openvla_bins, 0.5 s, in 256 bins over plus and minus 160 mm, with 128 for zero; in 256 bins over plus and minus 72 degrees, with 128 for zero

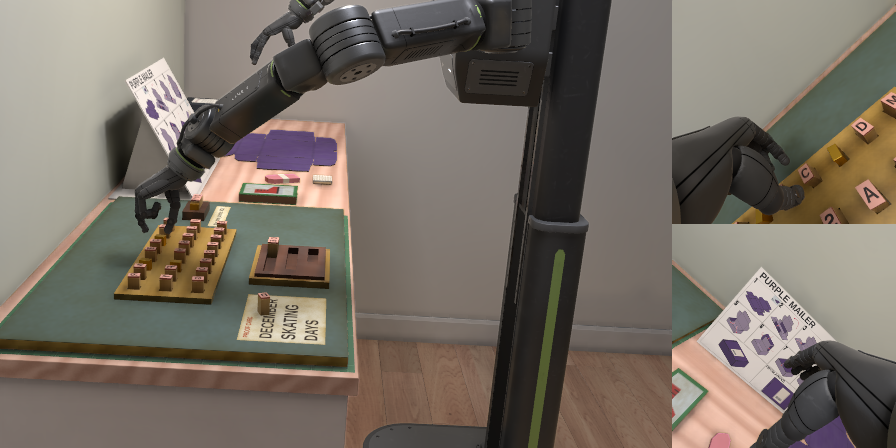R -140 -378 1984, -6 95 30, -100 -5 -2, 81, tips 13 -10 103, 18 89 104, 3 90 105, -11 90 102, -24 88 86. L -311 5 1477, -5 95 30, 100 5 1, 15, tips 12 -20 104, 13 -59 105, 6 -36 62, -8 -34 55, -18 -33 50. Base. Camera 1343, 6 -95 -30

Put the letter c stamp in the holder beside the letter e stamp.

128 128 128 128 128 128 255 128 128 128 128 128 128 128 128 128 128 128 128 128 128 128 127 135 134 128 128 128 47 128 128 128 128 128 128 128 128 128 128 128 128 128 128 128 128 128 128
